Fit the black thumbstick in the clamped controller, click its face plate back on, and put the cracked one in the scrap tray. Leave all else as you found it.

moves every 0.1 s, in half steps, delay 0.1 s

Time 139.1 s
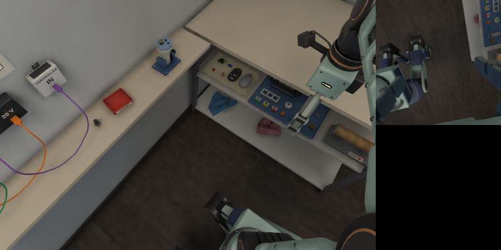C562 R572630329500600500559500581138e545555245

hold
B503498500
B511492500
B522483500
B531476499
B537472499
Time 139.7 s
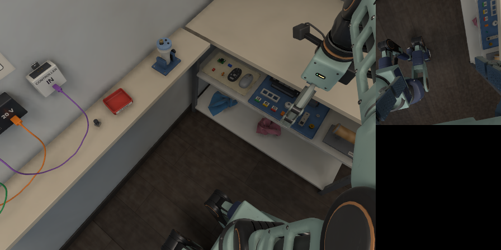C562 R570630337500600501559500581138e544555251

B540470499
B539470500
B535473500
B528478500
B519486499
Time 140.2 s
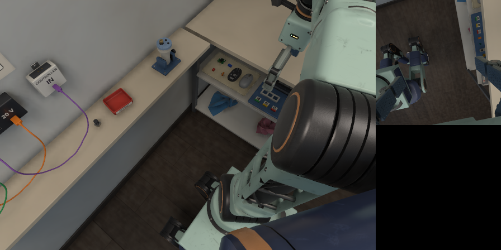C562 R563630362500600500559500580138e537555276

B509494499
hold
hold
hold
hold
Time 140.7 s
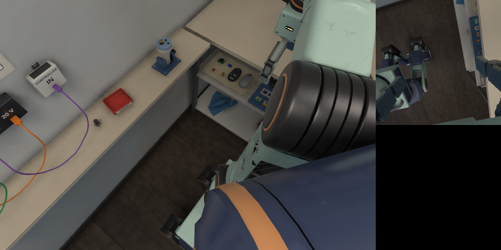C562 R562630366500600500560500580138e535555282

hold
R484504509500500500460
R465506522500500500460
R444512536500500500460
R426516547500500500460
R413518554500500500460
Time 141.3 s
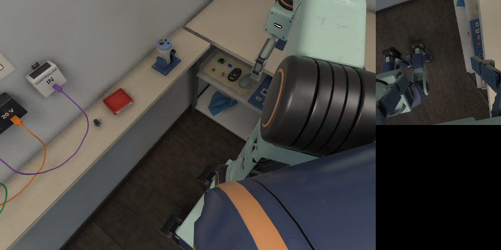C562 R555631370500600500560500580120e534555285

R409518558500500500466
R410516557
R409518558
R409518558
R410518557
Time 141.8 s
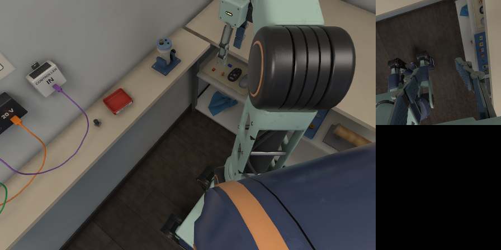C562 R530636386500600499560500580073e532556299

R410518557
R409518558
R412518558
R410518557
R410518557
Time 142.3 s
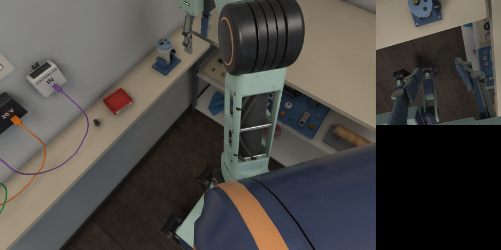C562 R505641402500600499560501580073e524561317

R410518557
R415518555
R423516550503502500500
R442510538
R461508526
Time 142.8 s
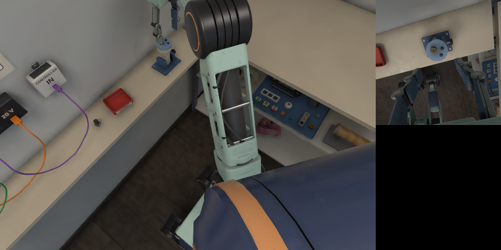C562 R481646417501600499560500580073e513573335

R484504512
hold
R500498500
hold
R500504500
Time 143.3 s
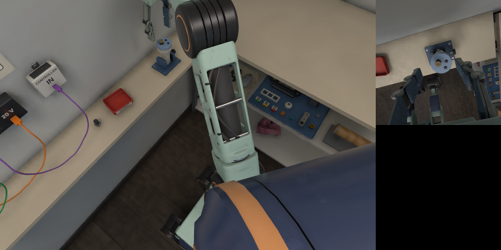C562 R475647420500600500560500580073e510577339

R506518500
R511534500
R511542500
R508540500
R503534500
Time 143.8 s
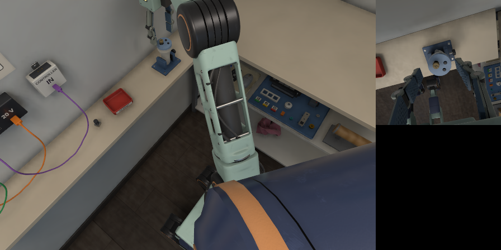C562 R477653420500600500561500580073e510576339

R500530500
R500518500
hold
R500500500
R500500500500498500460
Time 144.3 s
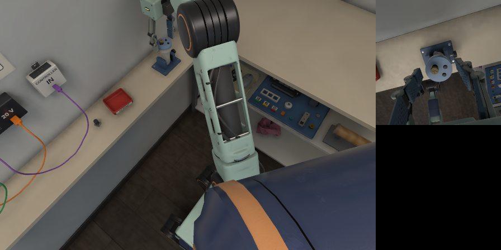C562 R478659420500600500561500580073e510577339

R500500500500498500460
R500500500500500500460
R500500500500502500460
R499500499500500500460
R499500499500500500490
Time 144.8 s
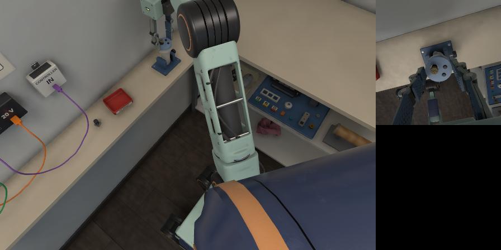C562 R478659420500600500560500580055e510577339

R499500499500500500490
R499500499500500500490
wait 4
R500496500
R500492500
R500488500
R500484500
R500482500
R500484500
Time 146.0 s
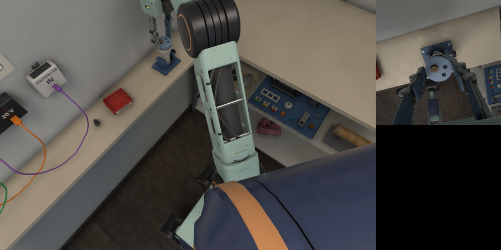C562 R478657420500600501560500580055e510576339

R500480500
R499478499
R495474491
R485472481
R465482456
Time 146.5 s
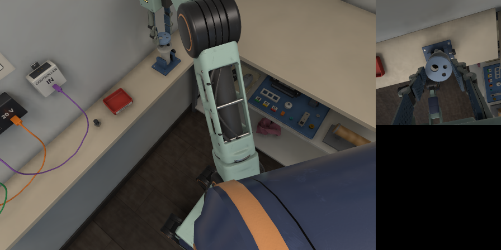C562 R477652419500600500560500580055e511576338

R447498435
R436504423
R439514426
R454546445
R470578465
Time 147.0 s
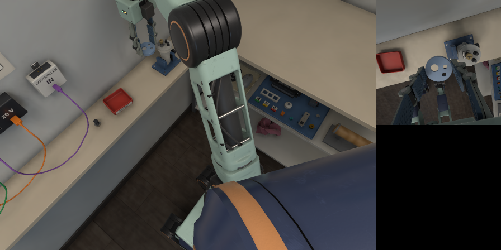C562 R463651403500600501560499580054e508569327

R488596484
R496596496499500501500
R500590500e496516525
R501578501
R501556501
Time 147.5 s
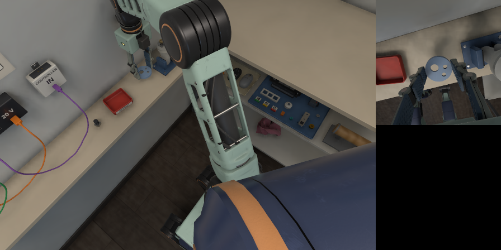C562 R459675398501600499560500580054e505572330

R500536500
R500522500
R501518499
R500510500
hold
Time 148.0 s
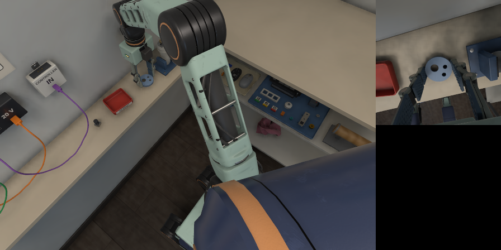C562 R459685398500600500560500580054e503575333

R500502500
hold
R500502500500500500518
hold
hold
hold
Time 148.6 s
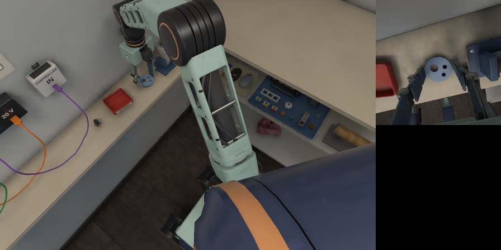C562 R460686398500600500560500580066e503575334

hold
hold
R500484500
R500464500500500500460
R500440500500500500460
R500422500500500500460
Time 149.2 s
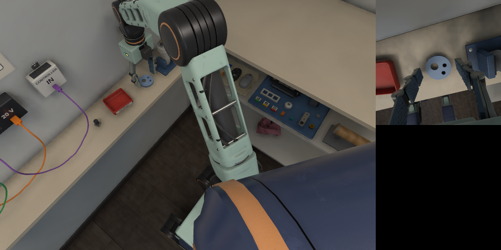C562 R460682398500600500560500580072e504574332

R500410500500500500468
R501406501
R508408512
R518416525
R537446548
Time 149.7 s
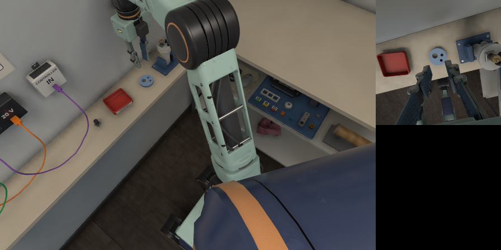C562 R460658399500600500560500580032e508569327

R550476568
R553498574
R549504567
R537504551
R524502535
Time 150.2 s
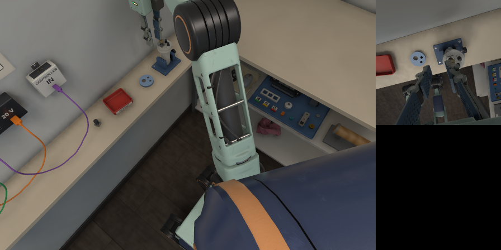C562 R472651415500600500560500580032e510574336

R512502516
R504500504
hold
hold
R500512500
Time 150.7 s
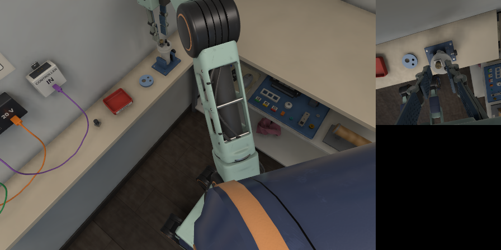C562 R475651420500600500560500580032e510576339

R497524500
R497526500
R500522500
R500514500
hold
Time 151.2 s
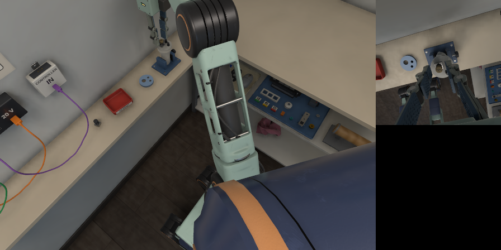C562 R475656420500600500560500580032e510577339

R500500500
R500500500500500500468
hold
R500500500
hold
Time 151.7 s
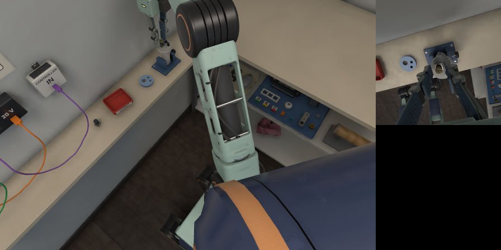C562 R475657420500600500560500580023e510577339

hold
hold
hold
hold
R500488500
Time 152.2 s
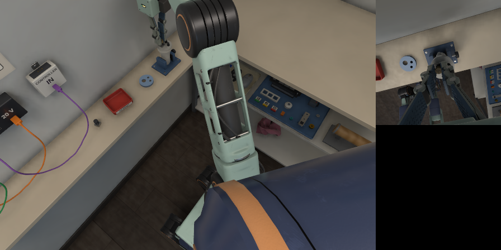C562 R475657420500600500560500580013e510577339

R497476497
R495470483
R490470463
R481480436
R473494413
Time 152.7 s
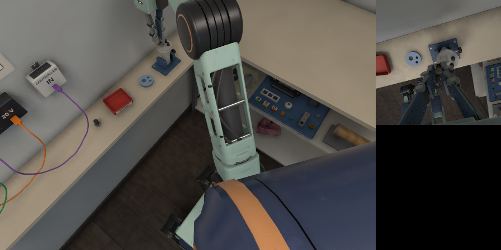C562 R473650414500600500560500580013e510574336

R471500401
R471506401
R473526410
R476550424
R485574451
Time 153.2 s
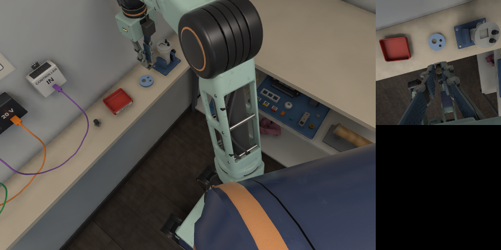C562 R466654388500600501560499580013e513563318

R492590477
R497590494
R499578499
R500554500
R500534500
